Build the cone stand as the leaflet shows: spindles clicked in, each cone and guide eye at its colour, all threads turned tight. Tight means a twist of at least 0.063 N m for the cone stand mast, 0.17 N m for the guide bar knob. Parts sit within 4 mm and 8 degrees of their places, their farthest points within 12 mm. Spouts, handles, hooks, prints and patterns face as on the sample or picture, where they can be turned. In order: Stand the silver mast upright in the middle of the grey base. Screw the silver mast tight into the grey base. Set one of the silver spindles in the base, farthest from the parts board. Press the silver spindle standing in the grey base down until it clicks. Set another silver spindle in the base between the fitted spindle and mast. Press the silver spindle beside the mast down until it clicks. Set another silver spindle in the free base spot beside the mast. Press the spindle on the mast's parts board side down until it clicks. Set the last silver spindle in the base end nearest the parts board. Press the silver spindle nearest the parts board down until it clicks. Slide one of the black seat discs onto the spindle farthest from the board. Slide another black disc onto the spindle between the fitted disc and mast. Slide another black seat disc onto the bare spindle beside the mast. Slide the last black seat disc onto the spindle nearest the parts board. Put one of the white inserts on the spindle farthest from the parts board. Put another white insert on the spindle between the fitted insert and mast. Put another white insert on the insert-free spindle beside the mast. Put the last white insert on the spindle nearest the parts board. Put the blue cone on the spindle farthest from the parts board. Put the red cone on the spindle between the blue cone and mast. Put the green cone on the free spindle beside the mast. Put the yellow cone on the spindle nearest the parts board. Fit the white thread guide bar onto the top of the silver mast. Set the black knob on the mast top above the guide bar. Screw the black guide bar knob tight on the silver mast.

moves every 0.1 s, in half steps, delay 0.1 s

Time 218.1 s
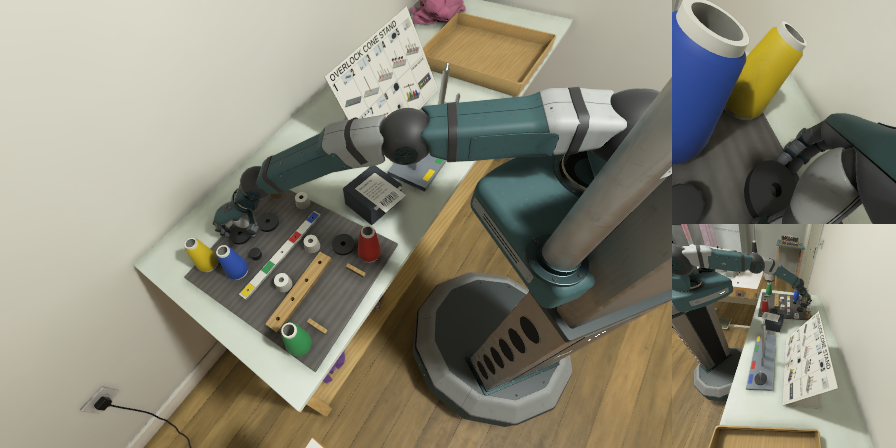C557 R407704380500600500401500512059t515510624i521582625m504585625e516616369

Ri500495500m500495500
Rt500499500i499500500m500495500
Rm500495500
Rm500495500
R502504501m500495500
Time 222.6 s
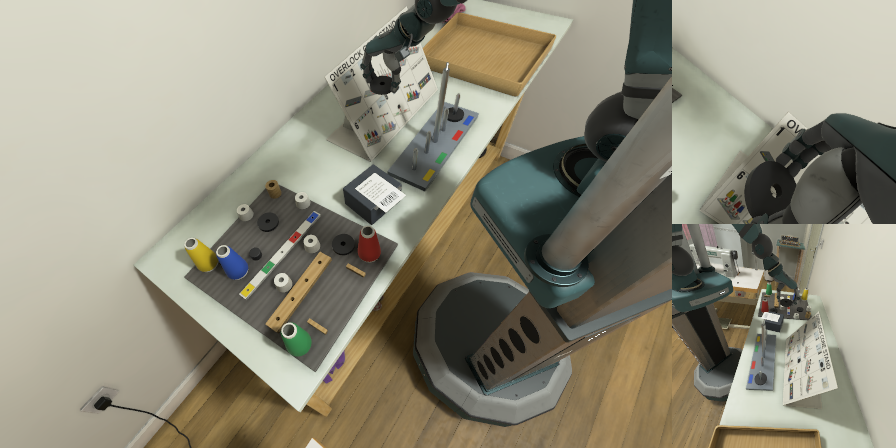C557 R512635439499600501428499570054t515510624i521581626m504579626e585527374

R595472560500526497500
R598478559501526498500
R598484559501526498500
R598494559501526498500
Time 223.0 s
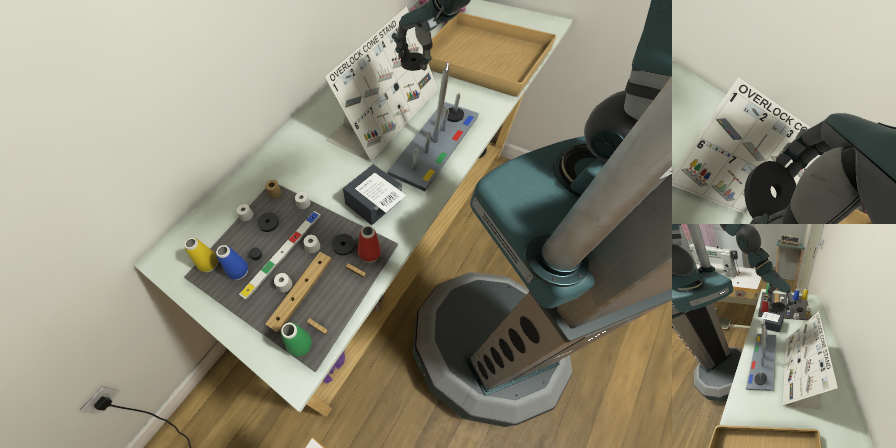C557 R532629450500600500443499582054t515510624i521581626m504579626e592525370

R595506560501526498500
R585524553501524498500
R572540543501520498500
R555556534501514498500
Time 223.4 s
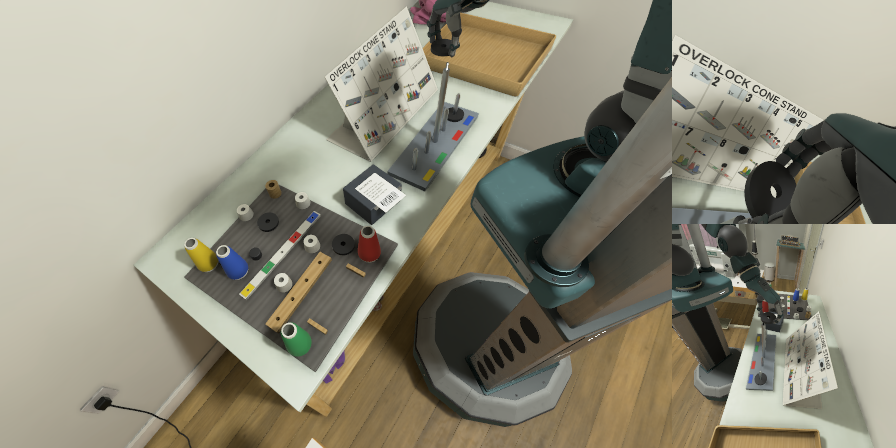C557 R550631461500600500459499591054t515510624i521581626m504579626e595526372

R539574525501510498500
R522590513
R510600507
R505604503
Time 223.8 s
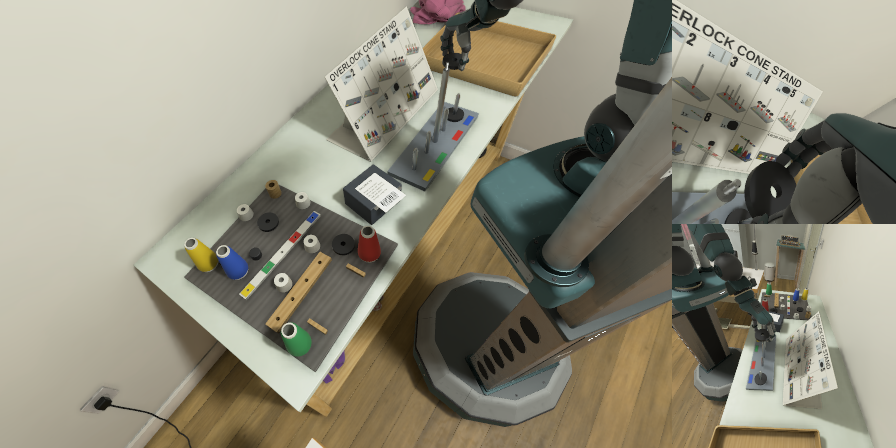C557 R558646466500600501466499594054t515510624i521581626m504579626e592529384

R502604501
R501594498500500500500
R501580498
R500562500
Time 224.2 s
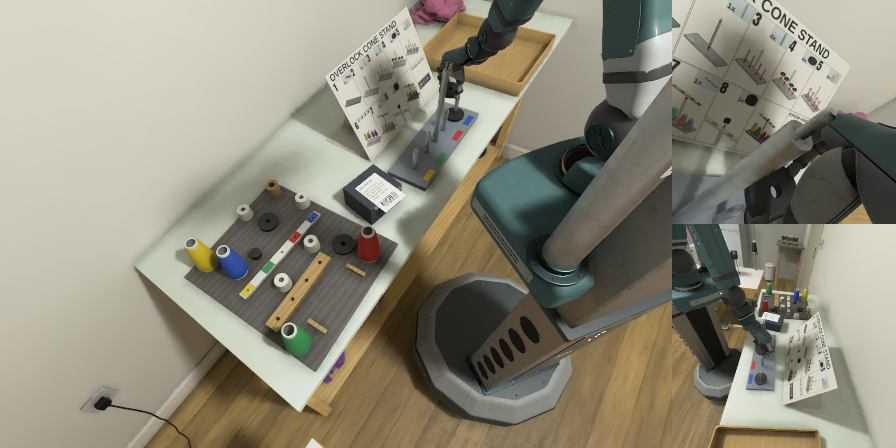C557 R559668466500600501466500594054t515510624i521581626m504579626e585538402

R500544500
R500522500
hold
hold
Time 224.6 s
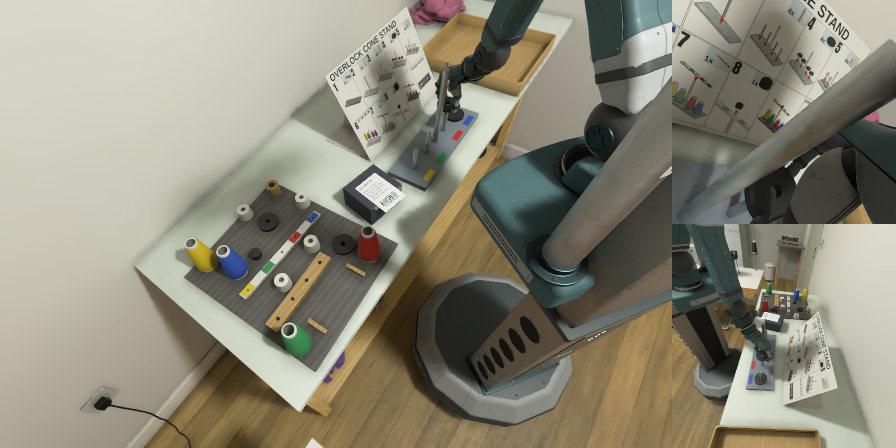C557 R559679466500600501466500594054t515510624i521581626m504579626e583544410

hold
R500508500
R501514498503498500500
R500518500
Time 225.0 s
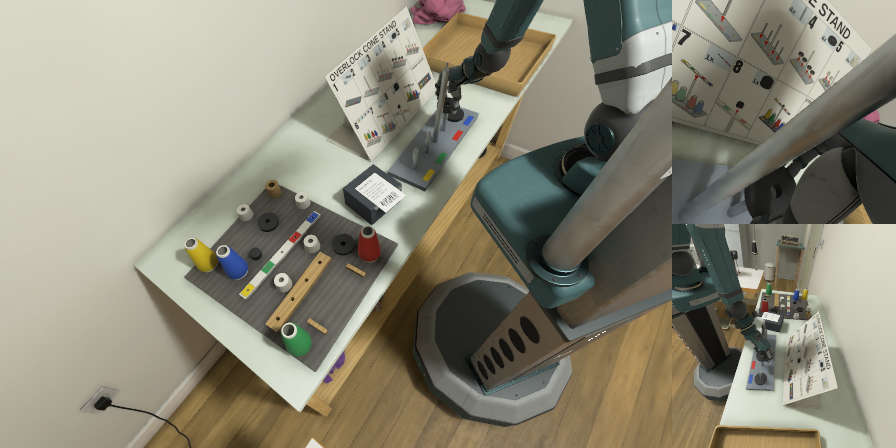C557 R559679466500600501466499594054t515510624i521581626m504579626e582545410

R500520500
R500530500
R500540500
R500550500
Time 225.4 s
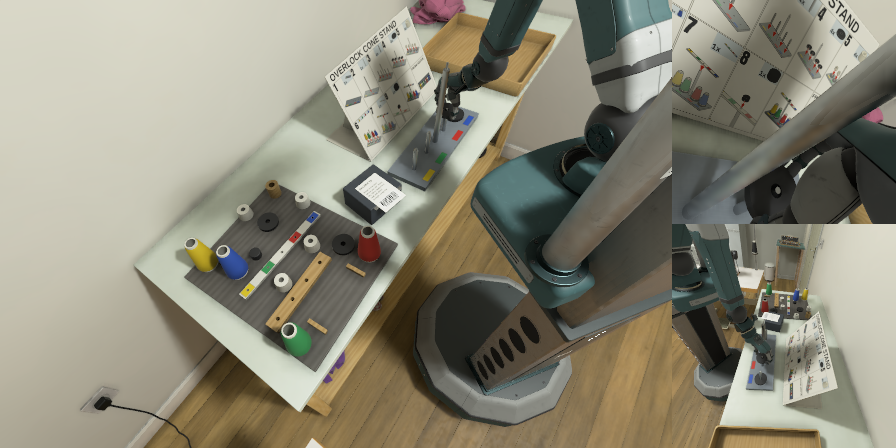C557 R559685466501600502465498594054t515510624i521580626m504578626e581548414

R500552500
R500550500
R500548500
R500542500
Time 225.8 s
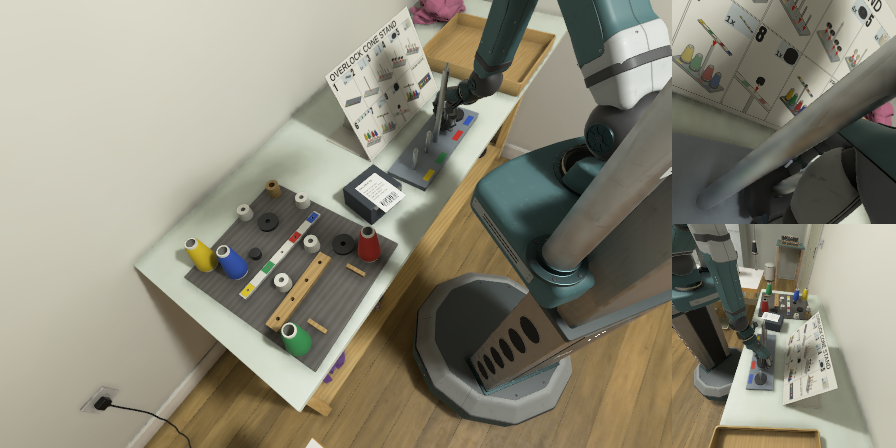C557 R559696466501600502465499594054t515510624i521580626m504578626e578557422

R500530500t500502500
R500516500t500501500m500499500
Rt500499500i500501500m500501500
Rt500497500i500504500m500504500
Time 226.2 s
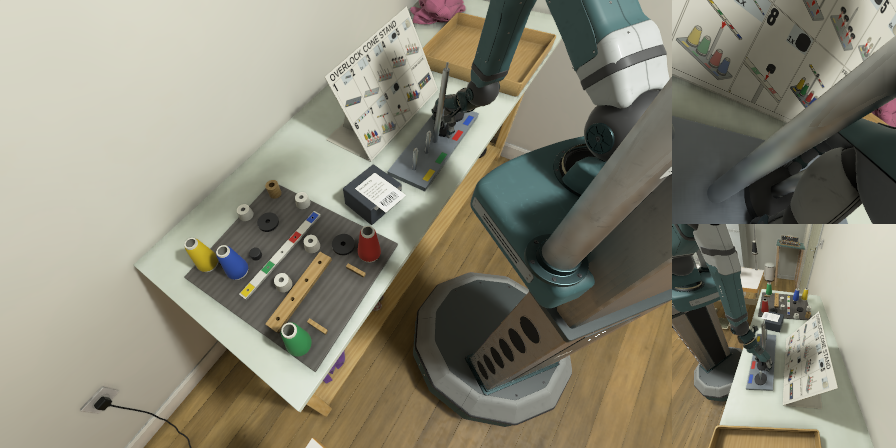C557 R559702466501600502465499594054t515510624i521580626m504578626e577563426

Rt500495500i500506500m500506500
Rt500488500i500510500m500513500
R501500498t500487500
Rt500488499m500507499
